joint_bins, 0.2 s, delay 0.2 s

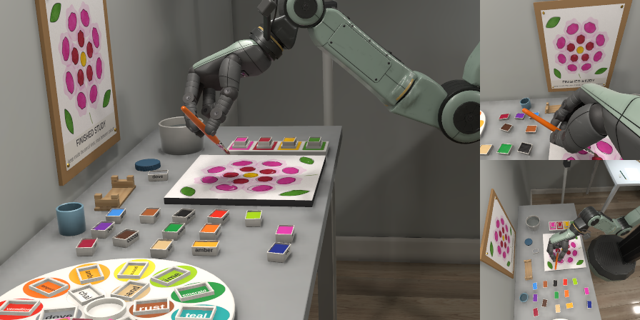R joints -15 28 104 10 -84 45, 716 252 129, 10 60 -79, 97 -23 -4, 6, tips 20 42 149, 31 66 150, 8 68 150, -14 52 68. Torso joints 532. Camera 356 1390 425, 25 -93 -29, -97 -24 -5

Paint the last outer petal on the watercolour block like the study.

115 117 136 119 135 142 0 128 128 128 128 128 128 128 128 128 128 128 128 128
